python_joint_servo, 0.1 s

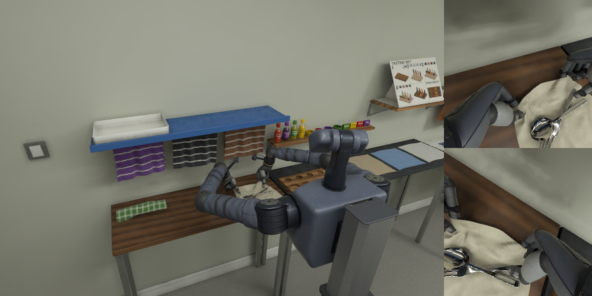R joints 81 13 -89 56 81 -71 46, 641 -43 877, -44 14 -89, 90 3 -44, 16, tips 15 25 124, 15 68 125, 6 44 74, -10 40 66, -22 39 60. L joints 70 33 -75 69 87 -61 45, 633 113 878, -38 -51 -77, -91 3 42, 0, tips 12 -42 125, 17 -51 126, 6 -45 63, -10 -43 56, -22 -42 51. Torso joints 682. Base. Camera -568 616 1816, 84 -29 -45, -32 -95 -1
right.servo_j([1.411, 0.233, -1.561, 0.971, 1.421, -1.231, 0.804])
right.gripper.move(0.016)
right.move_thumb(0.015, 0.025, 0.124)
right.move_index(0.015, 0.068, 0.125)
right.move_middle(0.006, 0.044, 0.074)
right.move_ring(-0.010, 0.040, 0.066)
right.move_little(-0.022, 0.039, 0.060)
left.servo_j([1.214, 0.570, -1.303, 1.202, 1.515, -1.067, 0.780])
left.gripper.move(0.000)
left.move_thumb(0.012, -0.042, 0.125)
left.move_index(0.017, -0.051, 0.126)
left.move_middle(0.006, -0.045, 0.063)
left.move_ring(-0.010, -0.043, 0.056)
left.move_little(-0.022, -0.042, 0.051)
torso.move(0.682)
base.move(0.000, 0.000, 0.000)

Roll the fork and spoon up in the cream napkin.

right.servo_j([1.409, 0.260, -1.559, 0.989, 1.416, -1.232, 0.794])
right.move_little(-0.022, 0.040, 0.060)
left.move_thumb(0.019, -0.074, 0.109)
left.move_index(0.023, -0.019, 0.108)
left.move_little(-0.021, -0.041, 0.051)
base.move(0.000, 0.000, 0.001)
